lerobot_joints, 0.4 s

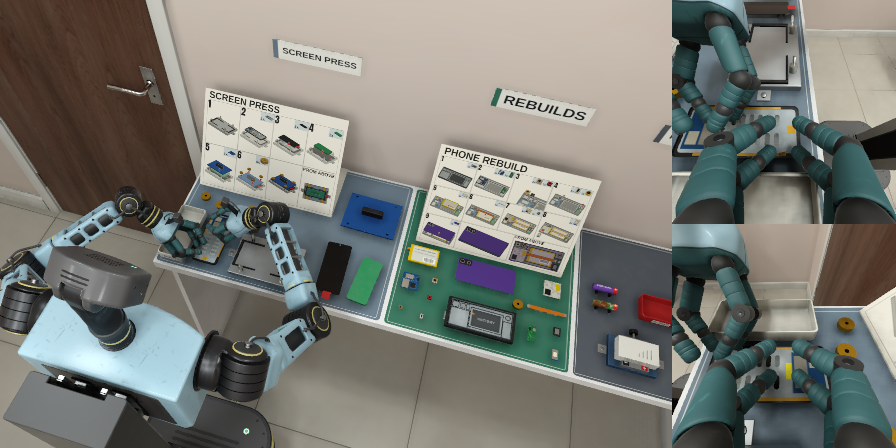R joints 44 18 -43 81 -97 70 -144, 521 43 50, 0 80 -60, 100 0 0, 15, tips 19 -16 131, 19 16 131, -19 16 131, -19 -16 131. L joints 30 42 -36 109 -94 74 -139, 439 71 46, 0 -72 -69, -100 0 0, 16, tips 19 16 131, 19 -16 131, -19 -16 131, -19 16 131. Torso joints 674. Base. Camera -231 -473 1399, 53 12 -84, 27 -96 3
{"right_j1.pos": 43.7, "right_j2.pos": 18.2, "right_j3.pos": -43.4, "right_j4.pos": 81.1, "right_j5.pos": -97.1, "right_j6.pos": 70.3, "right_j7.pos": -144.5, "right_grip.pos": 14, "right_thumb_x.pos": 18.6, "right_thumb_y.pos": -15.6, "right_thumb_z.pos": 131.3, "right_index_x.pos": 18.6, "right_index_y.pos": 16.0, "right_index_z.pos": 131.1, "right_middle_x.pos": -18.6, "right_middle_y.pos": 16.0, "right_middle_z.pos": 131.1, "right_ring_x.pos": -18.6, "right_ring_y.pos": -15.9, "right_ring_z.pos": 131.1, "left_j1.pos": 29.7, "left_j2.pos": 41.8, "left_j3.pos": -35.9, "left_j4.pos": 108.8, "left_j5.pos": -93.5, "left_j6.pos": 74.5, "left_j7.pos": -139.4, "left_grip.pos": 14, "left_thumb_x.pos": 18.6, "left_thumb_y.pos": 16.0, "left_thumb_z.pos": 130.7, "left_index_x.pos": 18.6, "left_index_y.pos": -16.2, "left_index_z.pos": 131.0, "left_middle_x.pos": -18.6, "left_middle_y.pos": -16.2, "left_middle_z.pos": 131.0, "left_ring_x.pos": -18.6, "left_ring_y.pos": 16.2, "left_ring_z.pos": 131.0, "t1.pos": 673.8, "forward.pos": 0.0, "left.pos": 0.0, "turn_left.pos": 0.0}

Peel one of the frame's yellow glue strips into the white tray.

{"right_j1.pos": 43.3, "right_j2.pos": 17.7, "right_j3.pos": -43.8, "right_j4.pos": 79.1, "right_j5.pos": -96.7, "right_j6.pos": 69.9, "right_j7.pos": -146.7, "right_grip.pos": 14, "right_thumb_x.pos": 18.6, "right_thumb_y.pos": -15.8, "right_thumb_z.pos": 131.3, "right_index_x.pos": 18.6, "right_index_y.pos": 16.2, "right_index_z.pos": 131.4, "right_middle_x.pos": -18.6, "right_middle_y.pos": 16.2, "right_middle_z.pos": 131.4, "right_ring_x.pos": -18.6, "right_ring_y.pos": -16.2, "right_ring_z.pos": 131.4, "left_j1.pos": 29.3, "left_j2.pos": 41.8, "left_j3.pos": -36.2, "left_j4.pos": 108.4, "left_j5.pos": -93.7, "left_j6.pos": 74.1, "left_j7.pos": -139.9, "left_grip.pos": 14, "left_thumb_x.pos": 18.6, "left_thumb_y.pos": 16.2, "left_thumb_z.pos": 130.8, "left_index_x.pos": 18.6, "left_index_y.pos": -16.2, "left_index_z.pos": 130.6, "left_middle_x.pos": -18.6, "left_middle_y.pos": -16.2, "left_middle_z.pos": 130.6, "left_ring_x.pos": -18.6, "left_ring_y.pos": 16.2, "left_ring_z.pos": 130.6, "t1.pos": 673.8, "forward.pos": 0.0, "left.pos": -0.2, "turn_left.pos": 0.0}
